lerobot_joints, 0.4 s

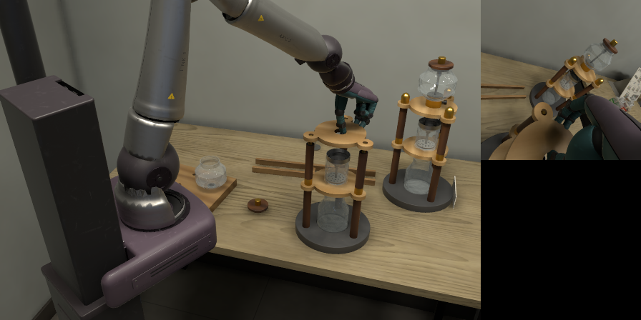R joints 12 17 -2 106 8 20 -12, 560 -102 299, -1 -2 -100, 99 -15 0, 37, tips 14 21 124, 24 74 125, 6 73 125, -10 43 55, -22 42 51. Torso joints 672. Base. Camera -327 -701 848, 56 64 -52, 74 -68 -3
{"j1.pos": 12.4, "j2.pos": 17.5, "j3.pos": -1.8, "j4.pos": 106.1, "j5.pos": 7.5, "j6.pos": 19.6, "j7.pos": -11.9, "grip.pos": 39, "thumb_x.pos": 14.1, "thumb_y.pos": 21.1, "thumb_z.pos": 124.0, "index_x.pos": 24.1, "index_y.pos": 73.7, "index_z.pos": 125.3, "middle_x.pos": 6.3, "middle_y.pos": 73.1, "middle_z.pos": 125.0, "ring_x.pos": -9.9, "ring_y.pos": 43.0, "ring_z.pos": 55.5, "little_x.pos": -21.9, "little_y.pos": 42.1, "little_z.pos": 50.6, "t1.pos": 671.5, "forward.pos": 0.0, "left.pos": 0.0, "turn_left.pos": 0.0}

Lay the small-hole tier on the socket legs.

{"j1.pos": 12.6, "j2.pos": 18.6, "j3.pos": -1.4, "j4.pos": 106.8, "j5.pos": 7.8, "j6.pos": 17.9, "j7.pos": -12.2, "grip.pos": 23, "thumb_x.pos": 17.3, "thumb_y.pos": 51.1, "thumb_z.pos": 114.0, "index_x.pos": 21.9, "index_y.pos": 56.6, "index_z.pos": 121.3, "middle_x.pos": 6.5, "middle_y.pos": 59.7, "middle_z.pos": 120.7, "ring_x.pos": -10.0, "ring_y.pos": 43.2, "ring_z.pos": 55.2, "little_x.pos": -21.4, "little_y.pos": 41.6, "little_z.pos": 51.0, "t1.pos": 671.5, "forward.pos": 0.0, "left.pos": 0.0, "turn_left.pos": 0.0}
